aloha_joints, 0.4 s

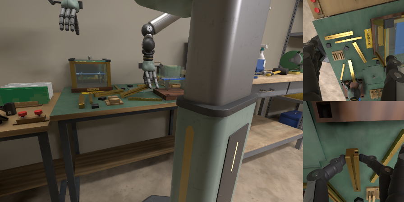R joints 88 40 -123 109 -58 -12 -7, 437 -215 850, -1 0 -100, -96 29 1, 19, tips 0 -21 145, 23 94 136, 0 16 146, -23 97 134. L joints 123 13 -129 79 -67 35 -60, 621 136 1138, 2 4 -100, 84 -54 -1, 126, tips 0 76 145, 23 -74 147, 0 -74 147, -23 -74 147. Torso joints 826. Base. Camera -279 369 1027, 72 -63 -29, -65 -76 3
[2.141, 0.224, -2.257, 1.379, -1.171, 0.609, -1.052, 1.00, 0.000, 0.076, 0.145, 0.023, -0.074, 0.147, 0.000, -0.074, 0.147, -0.023, -0.074, 0.147, 1.536, 0.692, -2.142, 1.898, -1.014, -0.204, -0.123, 0.15, 0.000, -0.021, 0.145, 0.023, 0.094, 0.136, 0.000, 0.016, 0.146, -0.023, 0.097, 0.134, 0.826, 0.000, 0.000, 0.000]

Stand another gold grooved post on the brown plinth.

[2.140, 0.224, -2.258, 1.379, -1.171, 0.609, -1.053, 1.00, 0.000, 0.076, 0.145, 0.023, -0.074, 0.147, 0.000, -0.074, 0.147, -0.023, -0.073, 0.147, 1.659, 0.612, -2.062, 1.955, -1.137, -0.089, 0.027, 0.03, 0.000, -0.013, 0.142, 0.023, 0.091, 0.139, 0.000, 0.004, 0.142, -0.023, 0.088, 0.141, 0.826, 0.000, 0.000, 0.000]
